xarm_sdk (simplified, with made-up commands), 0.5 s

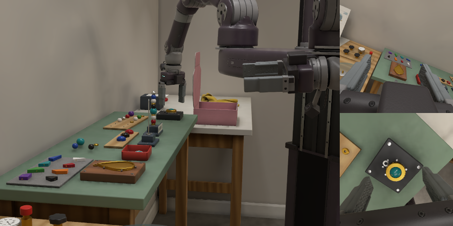R -17 -695 974, -1 -7 -100, -99 -14 2, 94. L 344 205 1161, 78 -62 -7, -60 -77 21, 94. Base. Camera 982 945 1245, -51 -84 -17, -86 52 1
right.set_servo_cartesian([-17.3, -694.8, 974.1, 178.6, -3.9, -82.0])
right.set_gripper_position(850)
left.set_servo_cartesian([344.2, 204.7, 1161.1, 108.9, -77.4, 32.8])
left.set_gripper_position(850)
base.move(0.0, 0.0, 0.0)

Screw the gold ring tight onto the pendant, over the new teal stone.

right.set_servo_cartesian([-18.9, -629.6, 1033.0, 173.3, -21.5, -82.5])
left.set_servo_cartesian([344.1, 206.8, 1160.8, 108.6, -77.3, 33.0])
base.move(-0.1, 0.0, 0.0)
